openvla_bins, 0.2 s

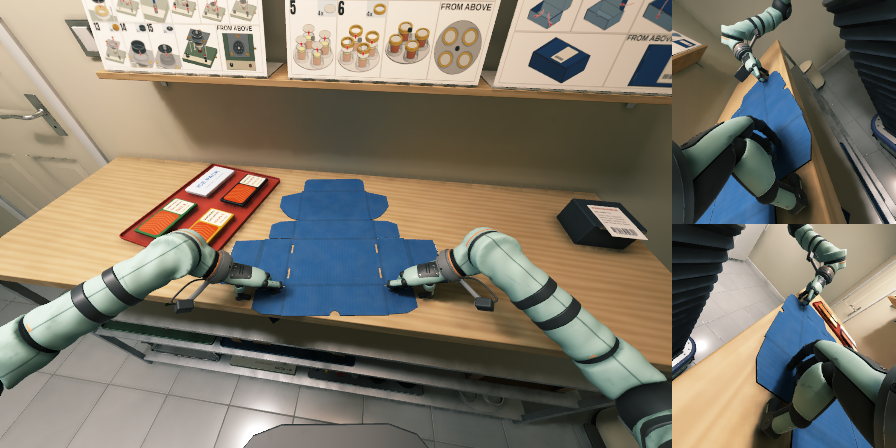R 164 163 558, -6 69 72, -98 -17 7, 28, tips 13 11 91, 13 67 91, 5 37 62. L -168 165 555, 6 69 72, -98 17 -8, 28, tips 13 -11 90, 13 -67 91, 6 -37 62. Base. Head 0 39. Camera 512, 0 -70 -72

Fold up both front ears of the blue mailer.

128 131 130 128 128 128 91 128 128 128 128 128 128 128 128 128 128 131 130 128 128 128 89 128 128 128 128 128 128 128 128 128 128 128 128 128 128
